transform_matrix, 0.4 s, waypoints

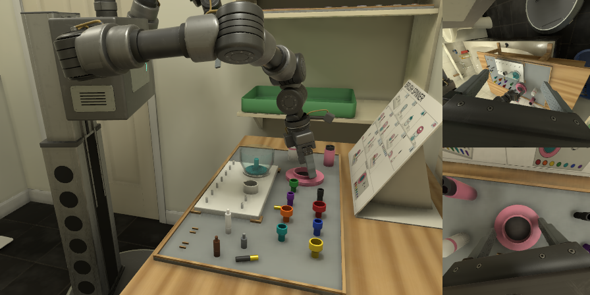R 635 -168 46, 26 2 -97, 7 -100 0, 88. L 340 136 331, -6 -60 -80, 51 67 -53, 110. Base. Camera 420 -1072 440, -3 94 -35, 100 3 -2
right matrix: 0.963 0.072 0.260 0.635 0.068 -0.997 0.023 -0.168 0.260 -0.004 -0.965 0.046; gripper: 0.088
left matrix: -0.856 0.514 -0.056 0.340 0.442 0.671 -0.595 0.136 -0.268 -0.534 -0.802 0.331; gripper: 0.110
base: 0.000 0.000 0.000

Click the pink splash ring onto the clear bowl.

right matrix: 0.963 0.072 0.262 0.635 0.069 -0.997 0.018 -0.168 0.262 0.001 -0.965 0.034
base: 0.000 0.000 0.001
